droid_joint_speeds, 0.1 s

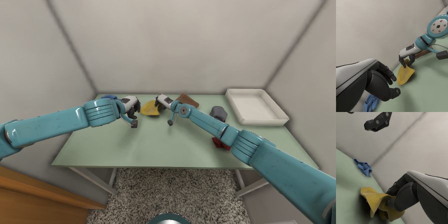R joints 56 12 -61 55 86 -6 -40, 681 9 875, 49 41 -77, 59 50 63, 3, tips 10 34 124, 22 49 125, 4 54 128. L joints 75 42 -81 118 25 -68 68, 538 105 964, 26 -7 -96, -93 24 -26, 20, tips 15 -29 124, 21 -64 125, 4 -64 125. Torso joints 309. Base. Head -5 46. Camera 148 -7 1366, 69 -6 -72, -9 -100 0

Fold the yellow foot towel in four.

[-0.36, -0.08, 1.07, 0.69, -2.77, -0.98, 1.97, 1.00, 0.000, 0.000, 0.000, 0.000, 0.000, 0.000, 0.000, 0.000, 0.000, -0.01, 0.00, 0.00, 0.01, -0.01, 0.00, 0.00, 0.79, 0.000, 0.000, 0.000, 0.000, 0.000, 0.000, 0.000, 0.000, 0.000, 0.002, 0.000, 0.000, 0.00, 0.00, 0.00]
